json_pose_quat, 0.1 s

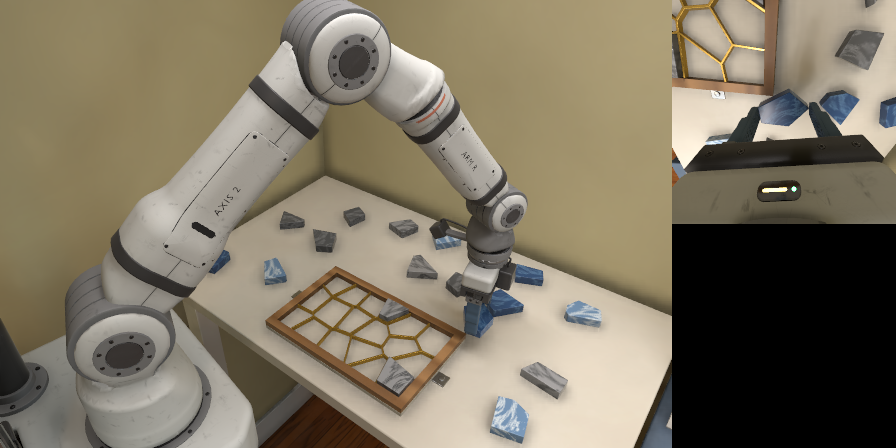R 587 -149 64, 0 -1 -100, 93 36 0, 71. Camera -22 -525 729, 51 64 -57, 77 -64 -3
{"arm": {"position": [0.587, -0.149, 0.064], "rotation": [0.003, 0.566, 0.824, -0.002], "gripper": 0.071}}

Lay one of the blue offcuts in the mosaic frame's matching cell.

{"arm": {"position": [0.557, -0.115, 0.064], "rotation": [0.000, 0.710, 0.704, -0.001], "gripper": 0.062}}
